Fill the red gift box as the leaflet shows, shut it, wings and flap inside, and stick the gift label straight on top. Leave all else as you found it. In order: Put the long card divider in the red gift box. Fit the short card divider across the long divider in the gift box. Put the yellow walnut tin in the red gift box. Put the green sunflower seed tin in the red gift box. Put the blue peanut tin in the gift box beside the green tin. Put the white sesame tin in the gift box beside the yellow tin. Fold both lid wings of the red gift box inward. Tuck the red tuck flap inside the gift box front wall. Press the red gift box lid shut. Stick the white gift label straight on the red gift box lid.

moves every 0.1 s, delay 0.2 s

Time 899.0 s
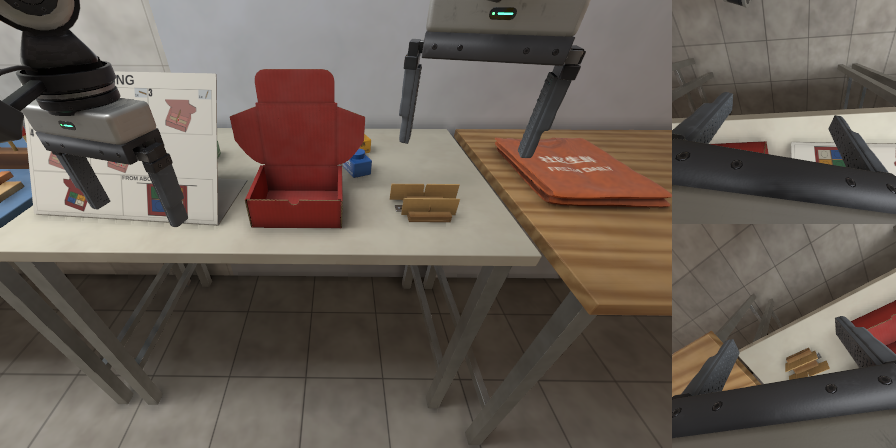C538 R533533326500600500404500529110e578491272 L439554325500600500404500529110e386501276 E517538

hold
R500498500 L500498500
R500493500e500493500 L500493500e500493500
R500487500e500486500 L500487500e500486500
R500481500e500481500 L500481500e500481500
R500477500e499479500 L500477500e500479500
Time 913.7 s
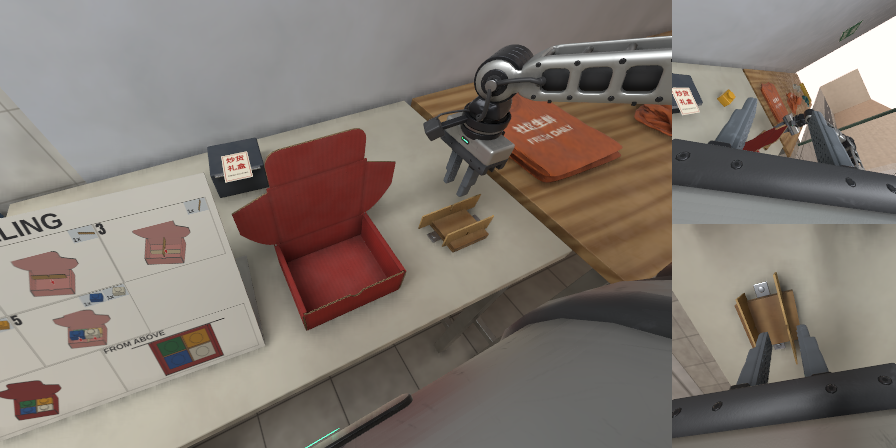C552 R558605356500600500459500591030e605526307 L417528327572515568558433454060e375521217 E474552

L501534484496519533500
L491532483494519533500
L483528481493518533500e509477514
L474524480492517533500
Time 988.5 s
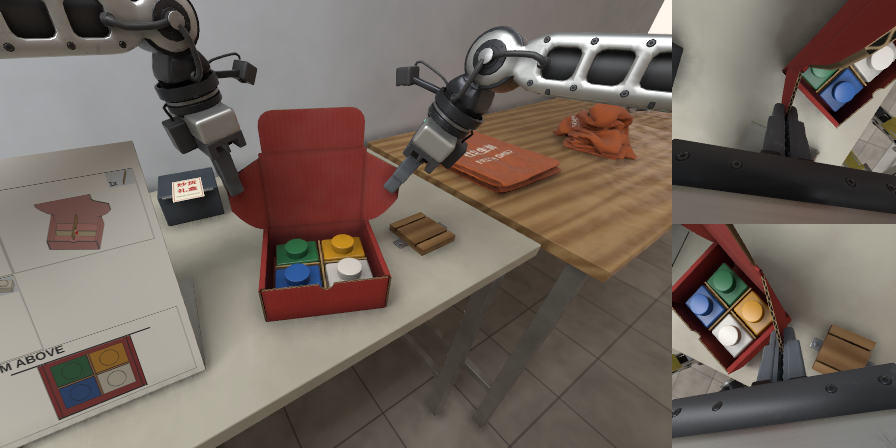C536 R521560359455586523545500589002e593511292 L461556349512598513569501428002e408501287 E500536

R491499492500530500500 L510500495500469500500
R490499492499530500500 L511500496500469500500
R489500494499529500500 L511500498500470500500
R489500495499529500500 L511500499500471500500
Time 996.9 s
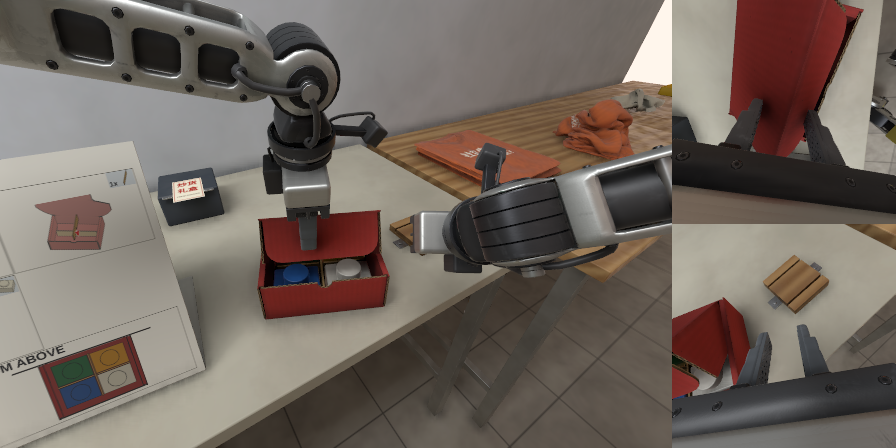C536 R538573341500570572600502498030e600505284 L489565335495596526515527405048e428495293 E500536

R501508502486499511500 L501518494517500503500
R496505502487498513500 L501517495516500503500e520492498
R491500504490498515500 L501512495506500501500e512496499
R488497506492497516500 L501505495493500498506
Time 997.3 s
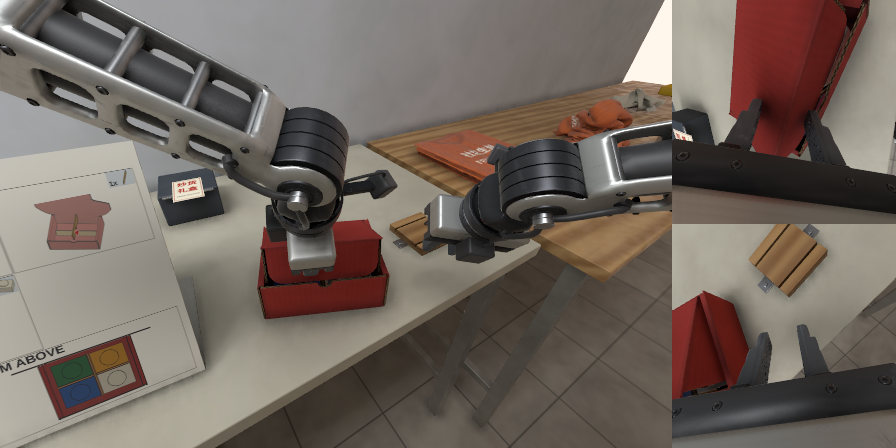C536 R540577341488584554598517495030e605507280 L489573332492585551513552416049e432491290 E500536

R485493508494497517500 L500500495487500497500
R483489511496497518500 L501499495485500498506
R481485513499497518500 L501498495485500498500
R480482516500498518500 L501498495486500498506
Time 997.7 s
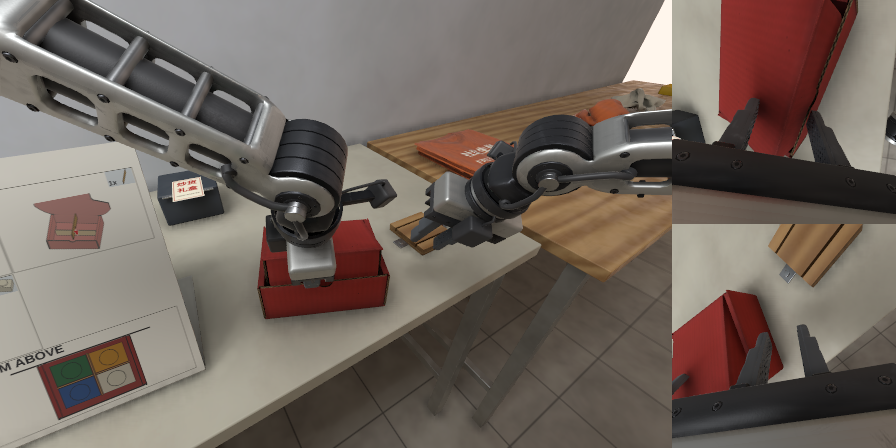C536 R534575344465583543591540496030e609511278 L490575330494590544514544411062e432491290 E500536

R479479518502498519500 L500504496495500499500
R479477521503499519500 L500511498506500501500
R480476523504501518500 L500517498512500503500
R479474525506501518500 L500517499513500502500
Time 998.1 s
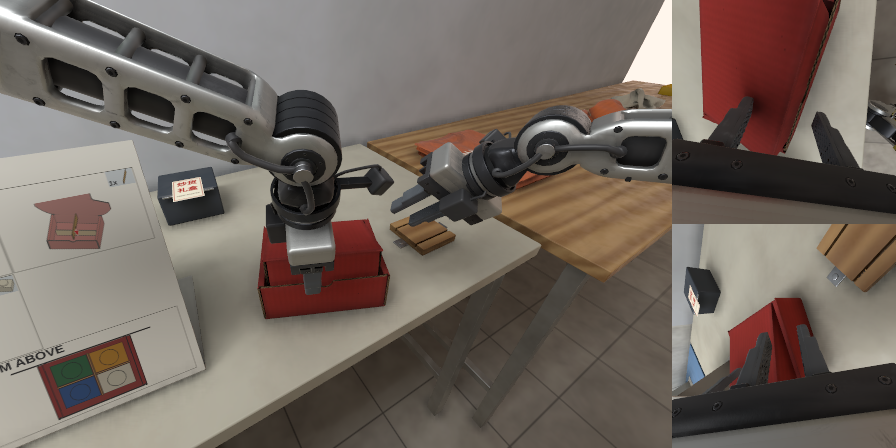C536 R525566352442570542577564500030e609517280 L490575328495594533514533407068e429494292 E500536

R479473526506502517500 L500516499513500502500e520496501
R479474527506504517500 L500516500513500502500e522498502
R478475528506506516500 L500514500511500501500e518502503
R479477528506506515500 L500511500507500501500
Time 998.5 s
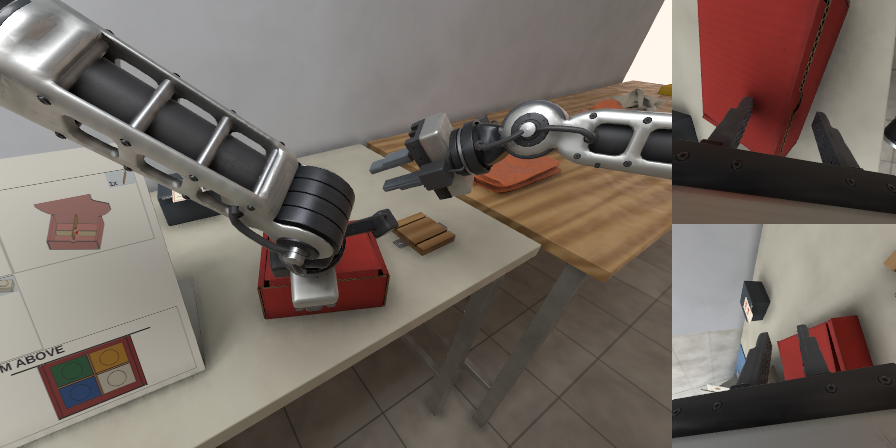C536 R516555363427549548557582504030e607523284 L490582328492585551513552415068e436492292 E500536

R478479527506507514500 L500506501504500501500
R477482527505508514500 L500502500
R474486526503509513500 L500494500
R473492524501509512500 L500484500
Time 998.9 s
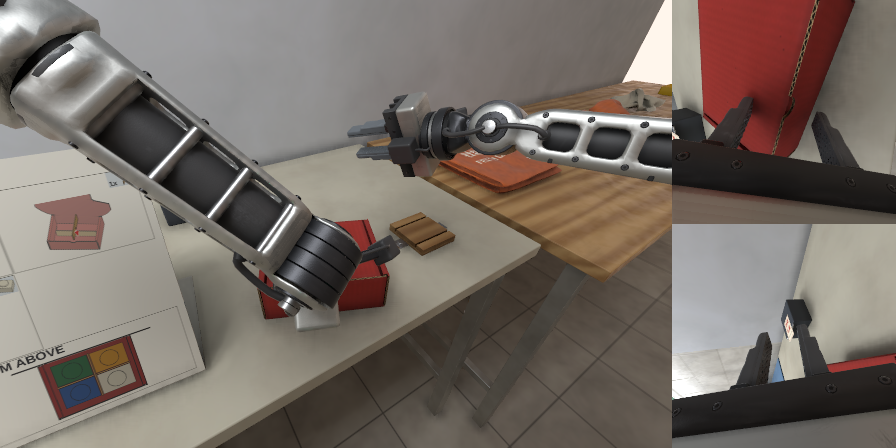C536 R506545375424527559538592506030e599525291 L490586328491579560512561422068e442493293 E500536

R471495521499510510500 L499470499
R470502520497511509500 L499461498498500500500
R467508516495511508500 L495458490494501499500e475478479
R463516510493510506500e451496510 L490460480488503499500
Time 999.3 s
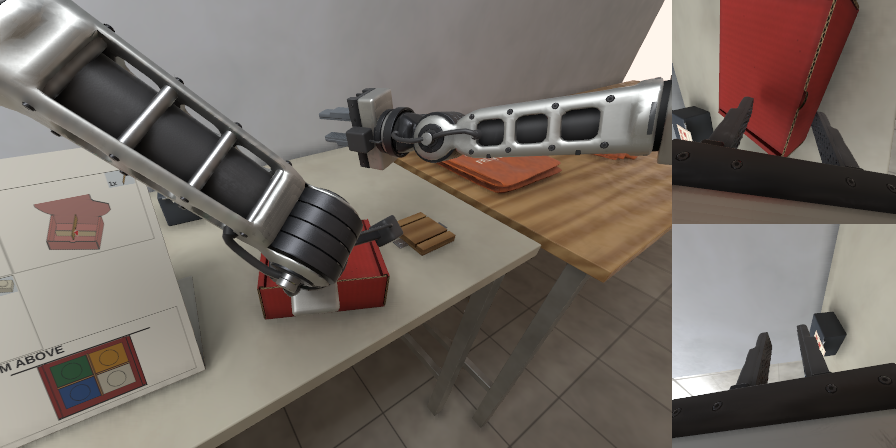C536 R493542385429514569522598502030e583513297 L490577328491580559512560421067e439489290 E500536

R457523503490509505500e453505508 L483463467481504499500
R453530496487508504500e451506505 L479465457475505498500
R454531489487507502500e455506502 L476465452473506498500
R459529484488505500500e463507500 L476464451473507498500
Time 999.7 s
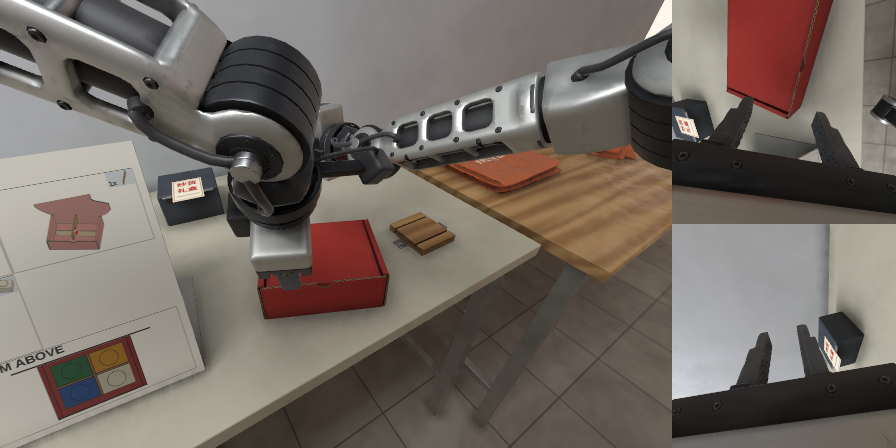C536 R475550388438517577511599487030e561510302 L484559317495591541509541409067e425482281 E500536

R470523485490502500500e474506499 L481470458476506499500
R481514490493501500500e485505499 L485478469482504500500
R491508495496501500500 L492488483489502500500
L497496494
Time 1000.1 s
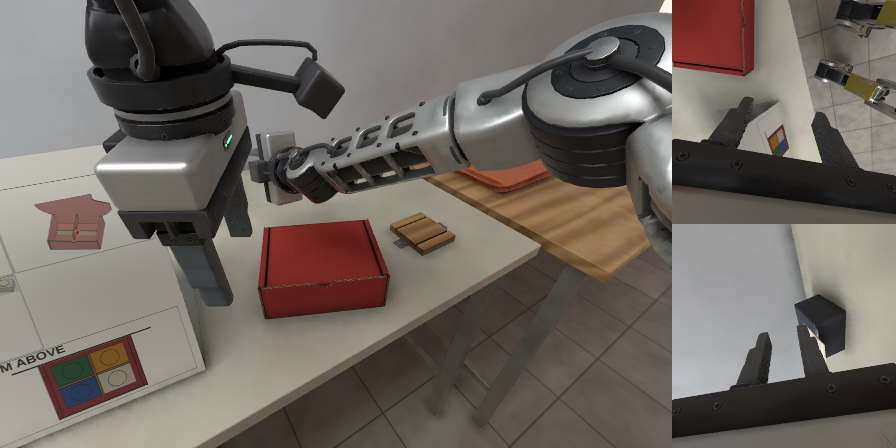C536 R460561383442529577509595471030e545513302 L476545298500600507501507400067e408484273 E500536

hold
hold
R500500500
hold
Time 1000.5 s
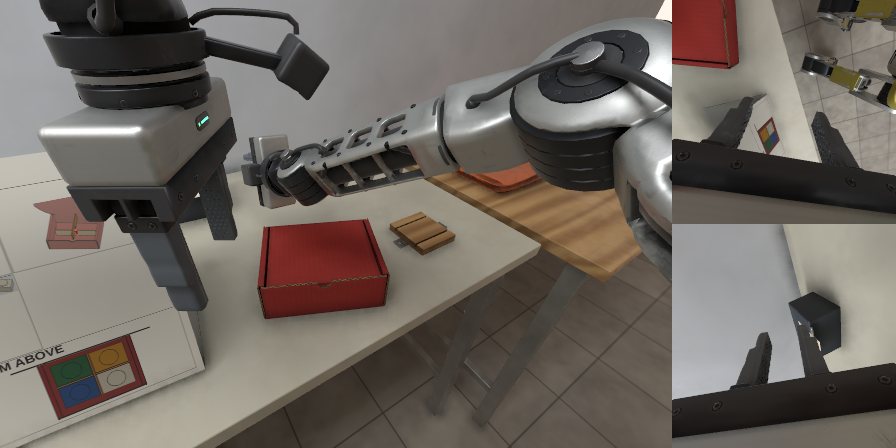C536 R458562382443530576509595469030e543514302 L474543295500600500500500400067e405485272 E500536

hold
L500500501
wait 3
B501500503
B502500516
B503500533
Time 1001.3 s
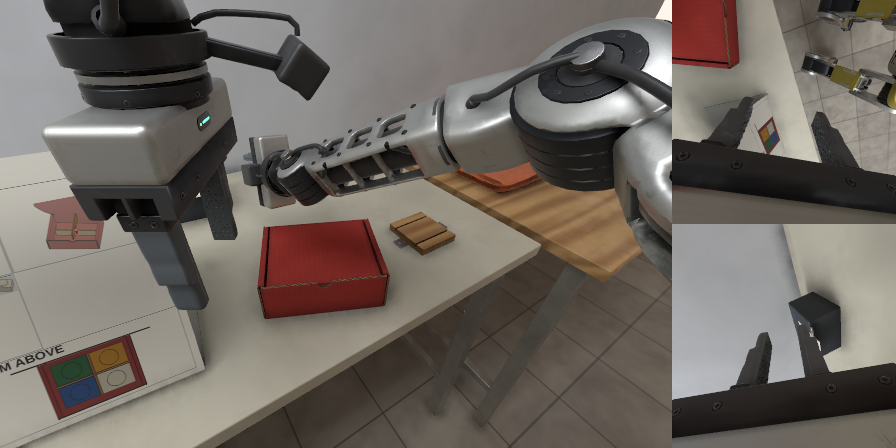C536 R458562382443530576509595469030e543514302 L474543295500600500500500400067e406485272 E500536

R498500499 L498500500 B504500546
R498500499 B504500547
B503500537
B502500519
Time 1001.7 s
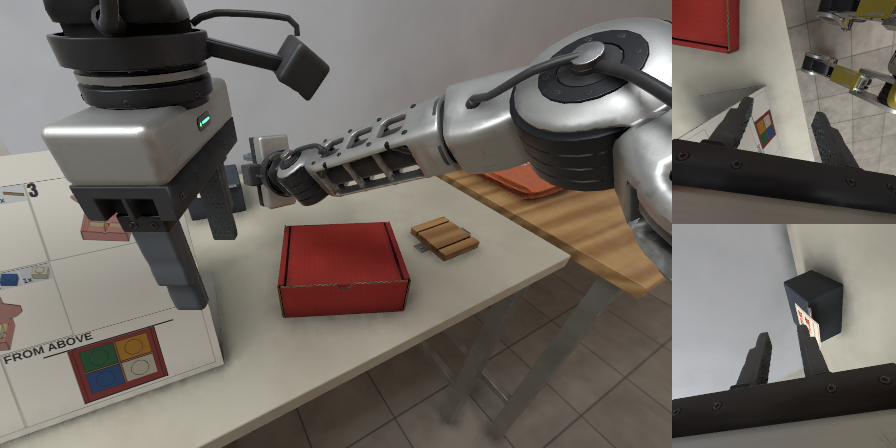C536 R458562382443530576509595469030e542514302 L474543295500600500500500400067e405485272 E500536

L501500500
R502500501
L501500500
hold
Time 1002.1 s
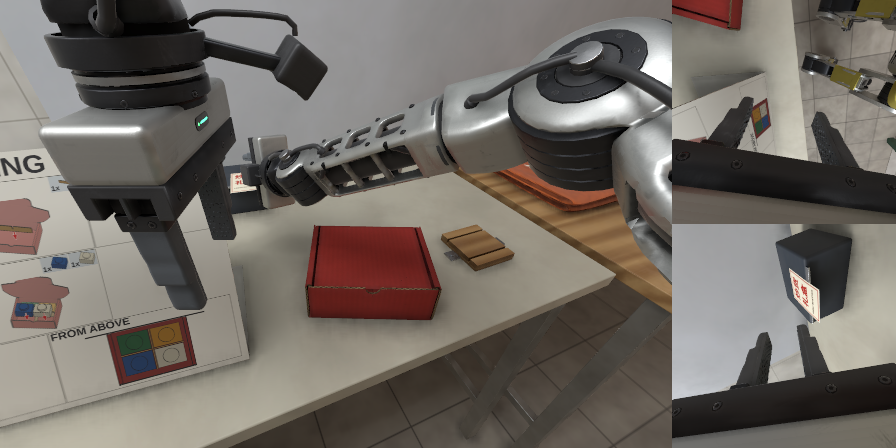C536 R458562382443530576509595469030e542514302 L474543295500600500500500400067e405485272 E500536

hold
R498506500 L500500500500500500460
R497512501 L500500500500500500460
R494520502e499524505 L500500500500500500460
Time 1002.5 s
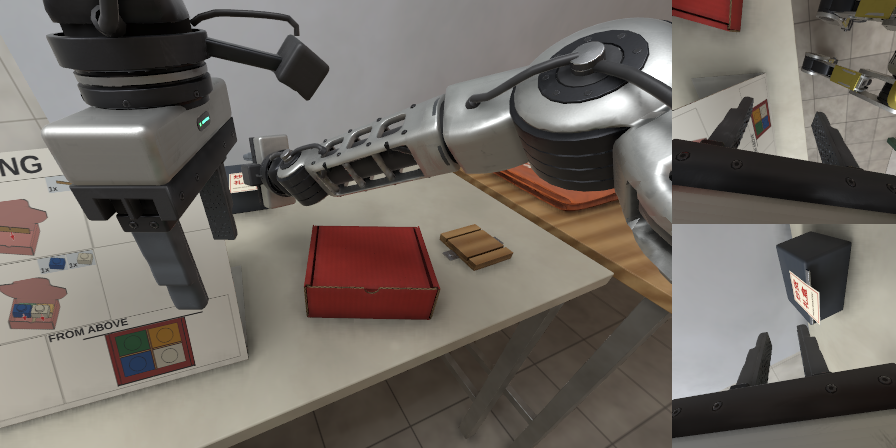C536 R458562382443530576509595469030e543514302 L474543295500600500500500400067e406485272 E500536

R493525504500499500500 L500500500500500500465
R492525506
R491520507
R492514509e489522499
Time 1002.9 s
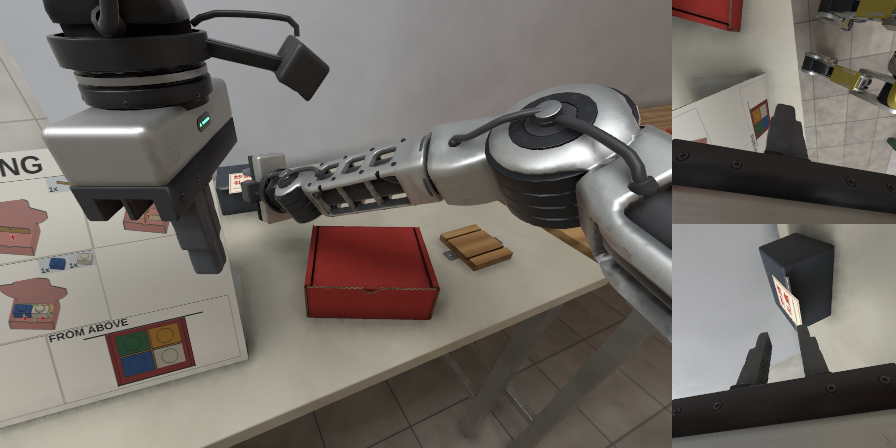C536 R456571383442531576509595469030e542523304 L474543295500600500500500400000e405485272 E500536

R493508512e487519498
R493504514e484517496
R492503514e482515493
R494502511e483512494
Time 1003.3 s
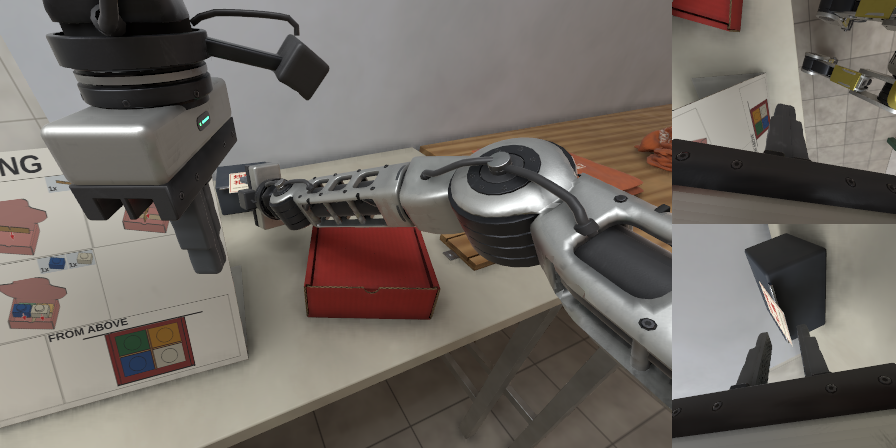C536 R452577388442531576509595469030e536533303 L474543295500600500500500400000e405485272 E500536

R496501507e488509495
hold
R500500501
hold
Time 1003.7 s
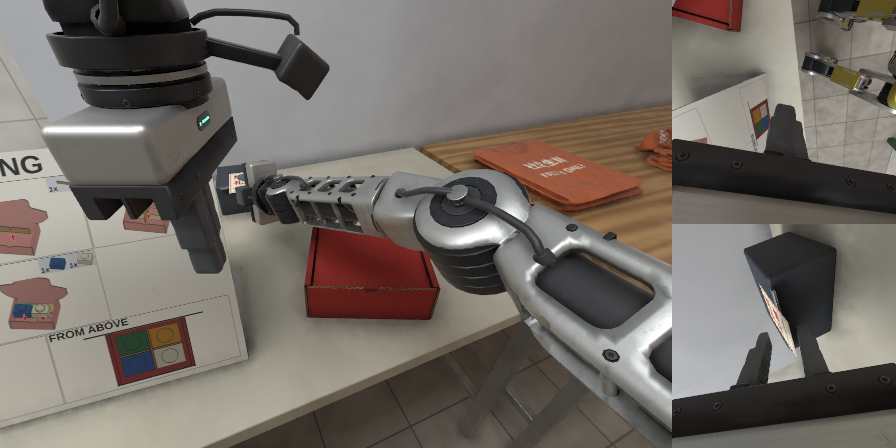C536 R450578392442531576509595469030e529539301 L474543295500600500500500400000e406485272 E500536

R500499501500500500470
hold
R500500500
hold
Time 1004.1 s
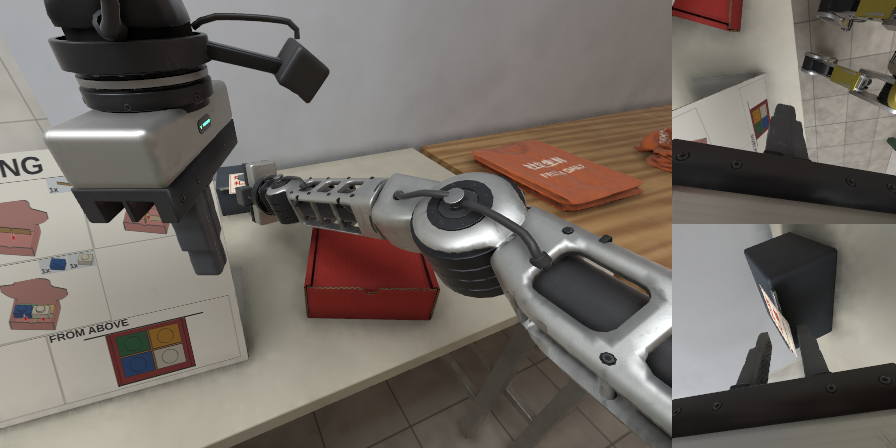C536 R450578392442531576509595469016e529539301 L474543295500600500500500400000e406485272 E500536

hold
hold
hold
hold
hold
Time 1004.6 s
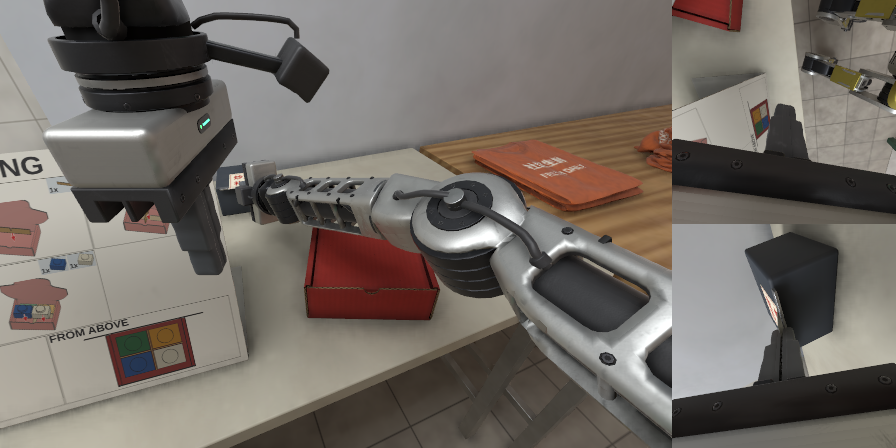C536 R450578392442530576509595469000e528539301 L474543295500600500500500400000e406485272 E500536

L500500499
hold
hold
hold
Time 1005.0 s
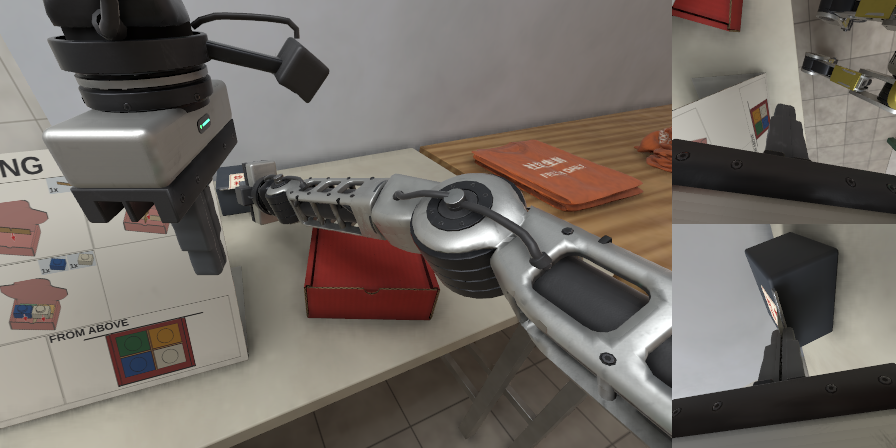C536 R450578392442530576509595469000e529539301 L474543295500600500500500400000e405485272 E500536

R500497498
R501493497
R501488496
R502484497
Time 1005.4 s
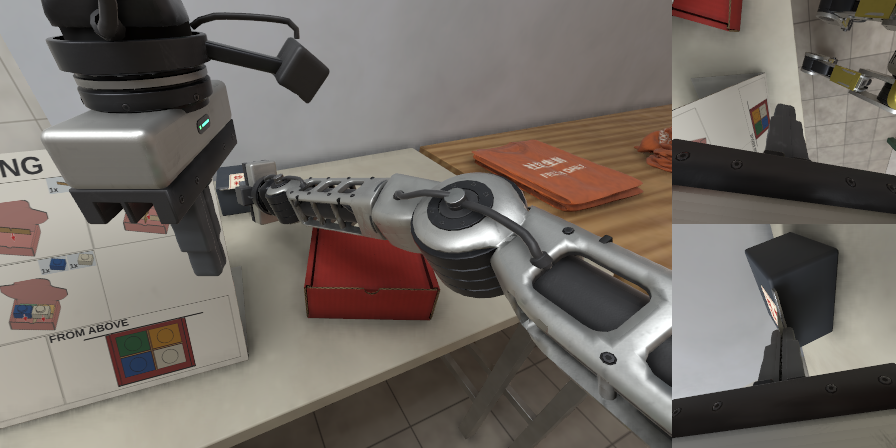C536 R450577392442530576509595469000e529539301 L474543295500600500500500400000e406485272 E500536

R502483495
R506484493e515484505
R512487488500501500500e526485506
R520490481500502500500
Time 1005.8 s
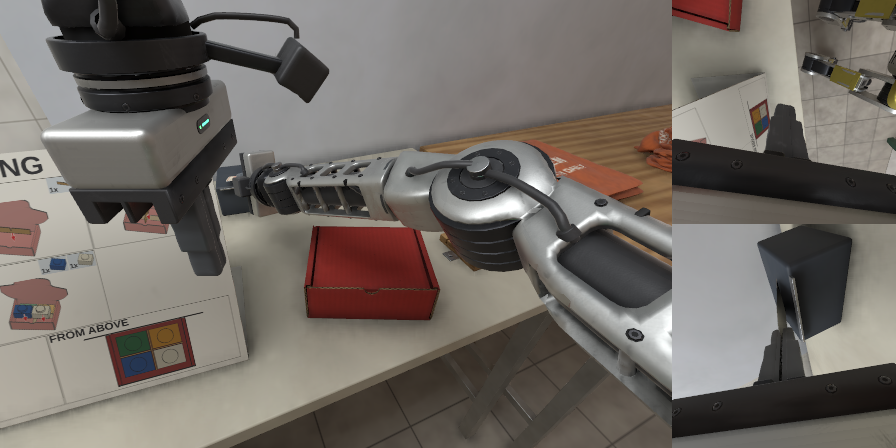C536 R450571390442531576509595469000e532532302 L474543295500600500500500400000e405485272 E500536

R530493473501504499500
R539497466502505499500 L501500502
R543498462502505499500 L505501512
R545499460502505499500e548488495 L510502524
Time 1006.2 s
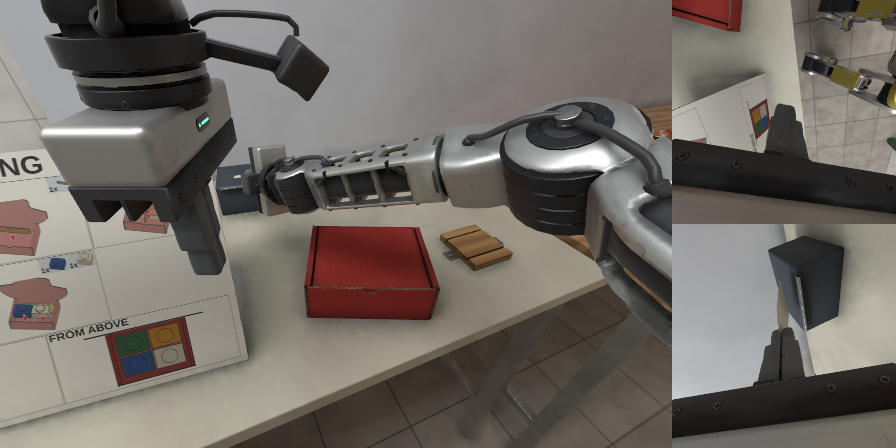C536 R459567382445531578509595469000e547524305 L474543295500600500500500400000e405485272 E500536

R546500460502505500500e545489492 L515503539500501500500
R546500460502505499500 L520504550
R546500461502505499500 L522505555
R546500461502505499500 L522506556e538509526
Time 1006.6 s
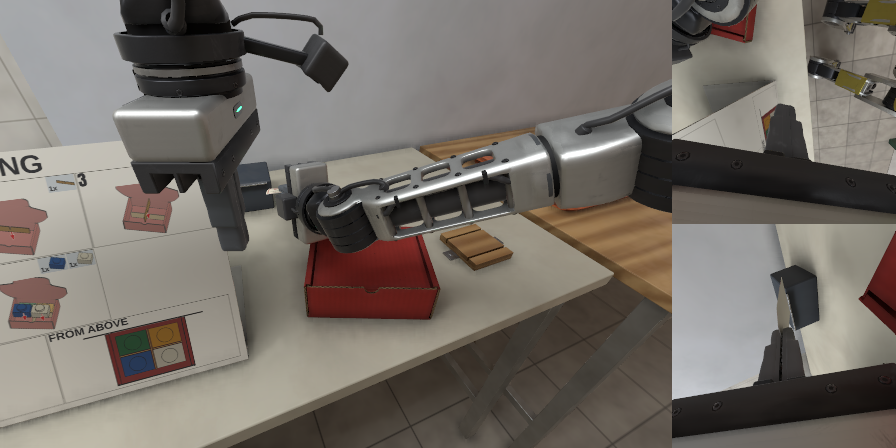C536 R479566364452529583508596472000e569519303 L478543305500600500499500400000e411486278 E500536

R546501460502506499500 L522506557501501500500e541511524
R545502461503506500500 L523505556
R539506466506508502500 L526508551501501500500
R531509472508510505500e509524498 L530512545
